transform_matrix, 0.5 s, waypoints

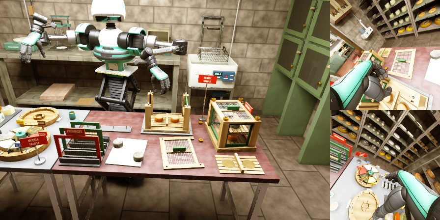R 520 -204 411, 0 0 -100, 100 -1 0, 96, tips 15 -12 123, 21 106 124, 4 106 125, -13 107 122, -28 104 102. L 407 488 268, 2 4 -100, -39 -92 -4, 28, tips 15 -25 124, 21 -68 125, 3 -68 125, -13 -69 122, -28 -71 110. Base. Camera 1508 832 766, -85 -24 -47, -28 96 3
right matrix: 0.008 1.000 0.000 0.520 1.000 -0.008 0.001 -0.204 0.001 0.000 -1.000 0.411; gripper: 0.096; thumb: 0.015 -0.012 0.123; index: 0.021 0.106 0.124; middle: 0.004 0.106 0.125; ring: -0.013 0.107 0.122; little: -0.028 0.104 0.102
left matrix: 0.922 -0.386 0.017 0.407 -0.387 -0.922 0.036 0.488 0.002 -0.040 -0.999 0.268; gripper: 0.028; thumb: 0.015 -0.025 0.124; index: 0.021 -0.068 0.125; middle: 0.003 -0.068 0.125; ring: -0.013 -0.069 0.122; little: -0.028 -0.071 0.110
base: 0.000 0.000 0.000

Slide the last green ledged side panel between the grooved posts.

right matrix: 0.008 1.000 -0.001 0.520 1.000 -0.008 0.002 -0.204 0.002 -0.001 -1.000 0.411
left matrix: 0.642 -0.767 0.018 0.538 -0.767 -0.642 0.010 0.345 0.004 -0.020 -1.000 0.243; thumb: 0.015 -0.025 0.125; middle: 0.003 -0.069 0.125
